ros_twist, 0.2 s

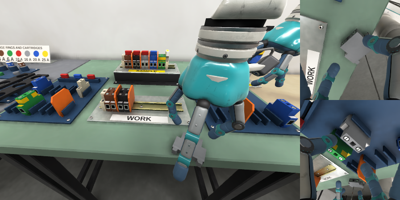R 487 -228 78, -1 34 -94, -100 -5 -1, 50, tips 0 -32 123, 97 0 108, 0 32 123, -97 0 108. L 311 -54 46, 0 0 -100, -39 -92 0, 49, tips 0 31 123, 96 0 109, 0 -31 123, -96 0 109. Base. Head 7 36. Camera 164 11 206, 80 10 -59, 13 -99 0

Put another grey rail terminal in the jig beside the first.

right_twist: {linear: {x: 0.000, y: 0.000, z: 0.000}, angular: {x: 0.00, y: 0.00, z: 0.00}}
right_gripper: {position: 0.050}
right_thumb: {thumb_x: 0.000, thumb_y: 0.000, thumb_z: 0.000}
right_index: {index_x: 0.000, index_y: 0.000, index_z: 0.000}
right_middle: {middle_x: 0.000, middle_y: 0.000, middle_z: 0.000}
right_ring: {ring_x: 0.000, ring_y: 0.000, ring_z: 0.000}
left_twist: {linear: {x: -0.008, y: -0.015, z: -0.019}, angular: {x: 0.00, y: 0.00, z: 0.00}}
left_gripper: {position: 0.049}
left_thumb: {thumb_x: 0.000, thumb_y: 0.000, thumb_z: 0.000}
left_index: {index_x: 0.000, index_y: 0.000, index_z: 0.000}
left_middle: {middle_x: 0.000, middle_y: 0.000, middle_z: 0.000}
left_ring: {ring_x: 0.000, ring_y: 0.000, ring_z: 0.000}
cmd_vel: {linear: {x: 0.000, y: 0.000}, angular: {z: 0.00}}
head: {pan: 0.00, tilt: 0.00}
